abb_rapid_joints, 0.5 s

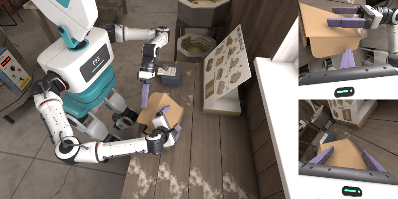R joints 83 34 -88 69 137 -60 -20, 563 -25 868, -3 82 -57, 63 -43 -65, 118. L joints 80 32 -67 114 87 -70 93, 420 -49 934, 13 -63 -76, 16 -75 64, 0. Torso joints 247. Base. Camera 721 -473 1634, -33 52 -79, 89 45 -7
T_ROB_R: MoveAbsJ [82.8,33.5,-88.0,69.4,136.7,-60.5,-20.5], vmax, fine, tool0;
T_ROB_R: g_MoveTo 118.4;
T_ROB_L: MoveAbsJ [79.7,31.8,-66.8,114.4,87.4,-69.5,92.7], vmax, fine, tool0;
T_ROB_L: g_MoveTo 0.0;
Set_torso [247.3];
Set_base [0.0,0.0,0.0];

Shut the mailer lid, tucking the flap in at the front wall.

T_ROB_R: MoveAbsJ [82.7,33.7,-88.0,69.5,136.5,-60.6,-20.7], vmax, fine, tool0;
T_ROB_L: MoveAbsJ [78.3,31.7,-67.6,114.0,86.1,-68.6,91.9], vmax, fine, tool0;
Set_base [0.1,0.0,0.0];
